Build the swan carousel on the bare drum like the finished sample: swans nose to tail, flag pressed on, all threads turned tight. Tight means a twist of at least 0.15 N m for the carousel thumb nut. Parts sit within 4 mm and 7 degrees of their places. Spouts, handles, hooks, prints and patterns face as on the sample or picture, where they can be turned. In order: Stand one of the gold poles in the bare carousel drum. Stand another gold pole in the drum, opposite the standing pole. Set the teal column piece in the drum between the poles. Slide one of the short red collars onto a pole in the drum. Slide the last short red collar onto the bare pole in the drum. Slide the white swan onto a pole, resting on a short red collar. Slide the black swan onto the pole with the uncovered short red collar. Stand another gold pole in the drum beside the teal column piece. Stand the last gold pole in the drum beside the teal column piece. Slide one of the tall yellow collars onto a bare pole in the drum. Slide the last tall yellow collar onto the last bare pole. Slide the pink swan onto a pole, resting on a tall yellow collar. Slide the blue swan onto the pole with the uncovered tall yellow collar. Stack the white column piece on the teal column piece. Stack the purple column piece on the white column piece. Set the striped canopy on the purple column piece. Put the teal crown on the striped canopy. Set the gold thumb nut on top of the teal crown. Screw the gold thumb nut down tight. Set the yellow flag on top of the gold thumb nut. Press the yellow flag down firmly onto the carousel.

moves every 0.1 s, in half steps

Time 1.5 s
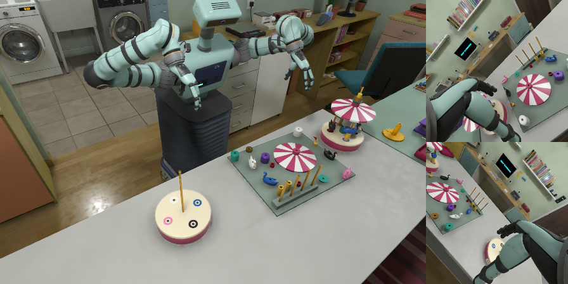C541 R480610424500600500561500421081t513490603i518589604m503590605e400602449 L579616469500600500439500579080t513510603i518411604m503410605e602599547

R501496503 L501498503
R499492504 L499492504
R498482506e500488500 L498482506e494476508
R497470505498500499500e498474503 L498468506498500499500e490456515
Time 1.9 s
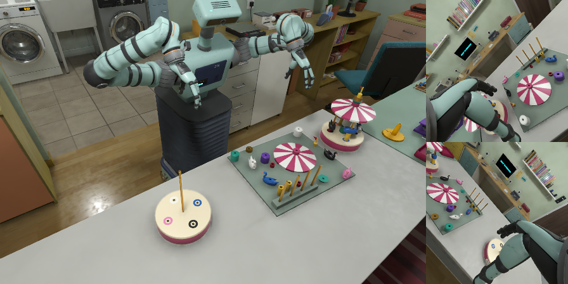C541 R480608424500600500561500421081t513490603i518589604m503590605e401601449 L579614469500600500439500579080t513510603i518411604m503410605e602597548

R496458507e498462503 L496456507e486446517
R497452508e501456503 L496452507e486444514
R499446504e506454499 L499446504e482444512
R502448501e508456498 L502448501e483448510
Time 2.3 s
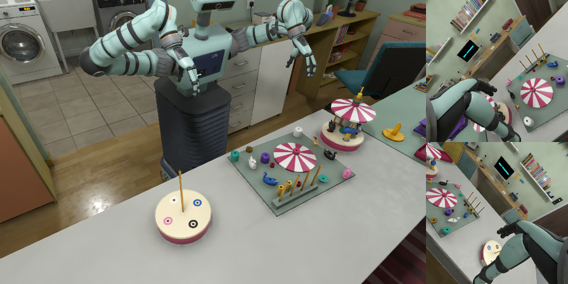C541 R479597425501600500561499421081t513490603i518589604m503590605e400591451 L579602470501600500439501579080t513510603i518411604m503410605e598583551

R502454501e503456502 L502456501e487452508
R501456503498500499500e502456504 L501456503498500499500e487454508
R501458503e501458503 L499458504e488456507
R501454503e502456504 L501456503e487456505
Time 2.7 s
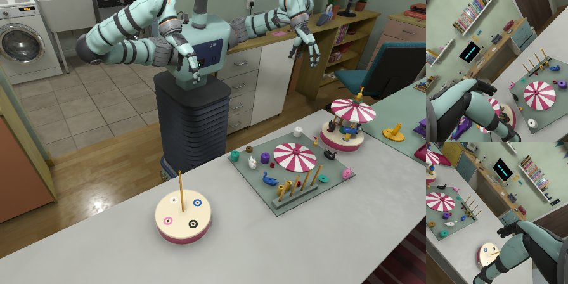C541 R479587425501600499561499421081t513490603i518589604m503590605e400582452 L579593470501600499439501579080t513510603i518411604m503410605e595572554

R501456503e503456502 L501458503e488458504
R501460503e503458502 L501460503e488460504
R502462501e502458504 L502462501e489460502
R502460501e502456504 L501460503e489460502
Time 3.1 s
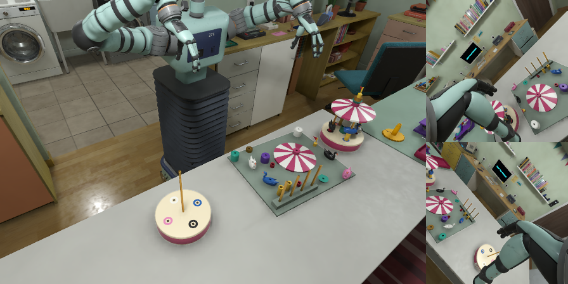C541 R479579425501600499561499421081t513490603i518589604m503590605e400572453 L579585469501600499439501579080t513510603i518411604m503410605e592562555

R501456503e502454504 L501456503e489458502
R501454503e505452503 L501454503e487456501
R501456503e505454503 L501456503500500500500e487456501
R501458503e505456503 L502460501e490460501
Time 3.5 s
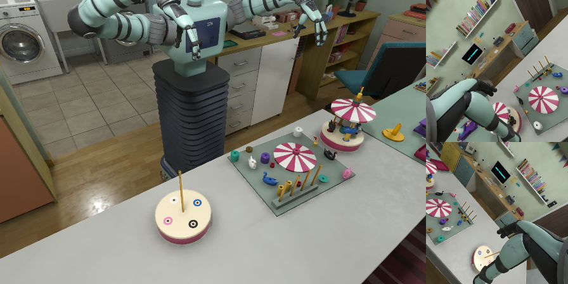C541 R479569425501600499561499421081t513490603i518589604m503590605e400561455 L579575469501600500439501579080t513510603i518411604m503410605e589552556

R502458501502500501500e505456503 L502460501e490460501
R502462501e505456503 L502462501e490462501
R502466501e503462502 L501466503501500503500e493468500
R502470501e501464503 L501472503e496470499
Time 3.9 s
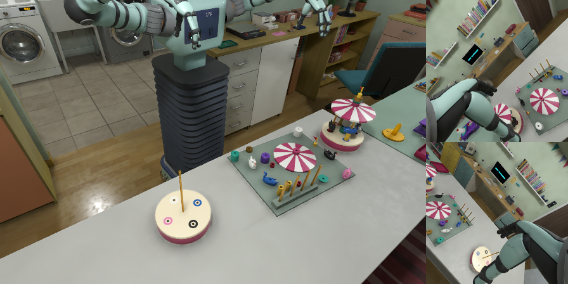C541 R480562424500600500561500421081t513490603i518589604m503590605e400552456 L579568469500600500439500579080t513510603i518411604m503410605e587544557

R501480503e499472502 L501482503500500500500e497478501
R501492503e502486501 L501492503e498490499
hold
L502498501
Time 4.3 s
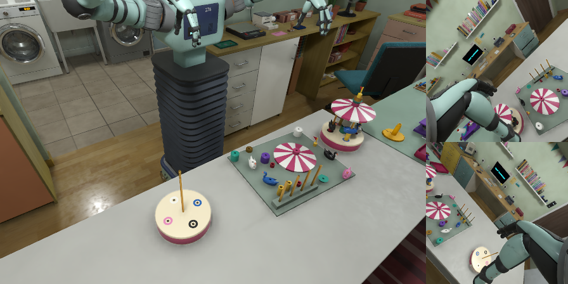C541 R480561424500600500561500421081t513490603i518589604m503590605e399548456 L579567469500600500439500579080t513510603i518411604m503410605e587541557

hold
hold
hold
B503500494
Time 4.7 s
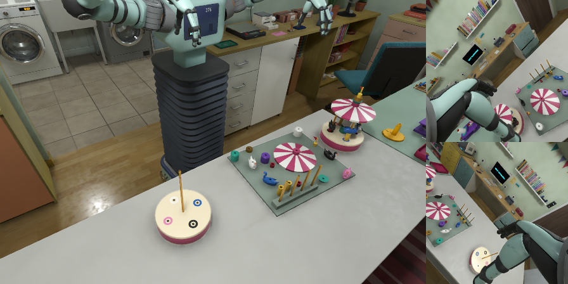C541 R479561424500600500561500421081t513490603i518589604m503590605e399548456 L579567468500600500439500579080t513510603i518411604m503410605e587541557

B507499485
B512497474
B518496464
B523496454
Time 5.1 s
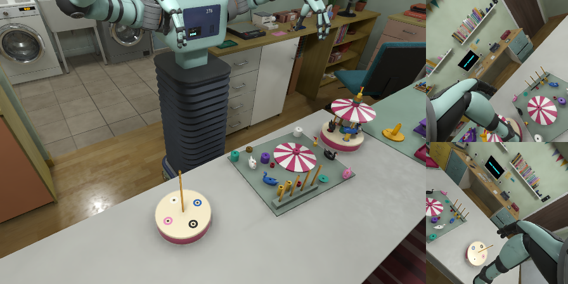C541 R470561419500600500554500416081t513490603i518589604m503590605e394548457 L573567454500600500446500584080t513510603i518411604m503410605e588541543

B526495446
B529493439
B533492432
B535492427
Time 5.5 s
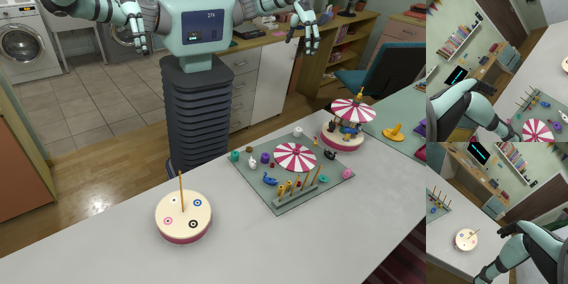C541 R447561409500600500536500407081t513490603i518589604m503590605e380548462 L555567424500600500464500593080t513510603i518411604m503410605e588541511

B536492424
B537492423
B537491423
B536491424
